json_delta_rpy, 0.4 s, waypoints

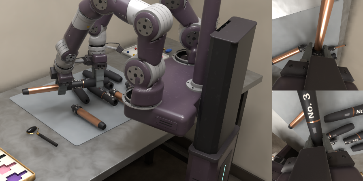R 351 4 963, -13 10 -99, 76 -63 -16, 34. L 445 118 962, 35 -28 -89, 69 -56 45, 36. Base. Camera -497 1322 1814, 40 -78 -49, -87 -49 7

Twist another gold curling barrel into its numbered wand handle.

{"right": {"position": {"x": -0.2, "y": -1.5, "z": 0.3}, "rotation": {"roll": 0.4, "pitch": 0.6, "yaw": -0.9}, "grip": 0.00}, "left": {"position": {"x": 0.6, "y": 0.6, "z": 1.4}, "rotation": {"roll": -0.5, "pitch": -0.5, "yaw": -0.5}, "grip": 0.59}, "base": {"forward": 0.4, "left": -0.8, "turn_left": 0.0}}
